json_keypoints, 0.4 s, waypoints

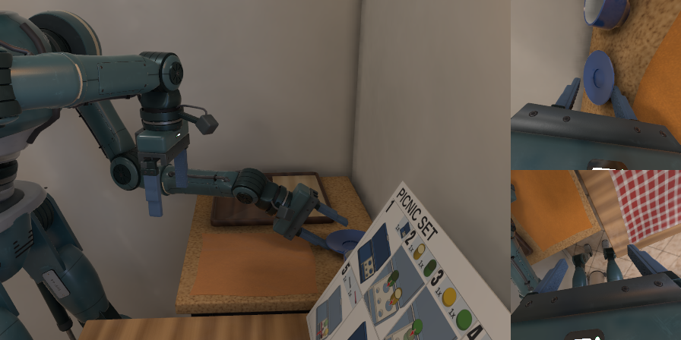R 408 -81 210, 0 0 -100, 0 -100 0, 110. L 679 147 39, 85 12 -51, -51 -8 -86, 56. Camera 719 -799 549, -20 91 -36, 98 21 -2
{"right": {"points": [407.9, -81.1, 330.1, 408.1, -16.1, 210.1, 408.1, -146.1, 210.1]}, "left": {"points": [576.7, 133.1, 100.7, 659.5, 144.4, 6.6, 698.0, 150.5, 71.9]}}

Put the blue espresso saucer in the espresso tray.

{"right": {"points": [408.8, -80.8, 329.8, 408.8, -15.9, 209.7, 408.8, -145.9, 209.8]}, "left": {"points": [577.8, 134.1, 98.8, 671.1, 147.1, 22.4, 688.6, 149.8, 52.1]}}
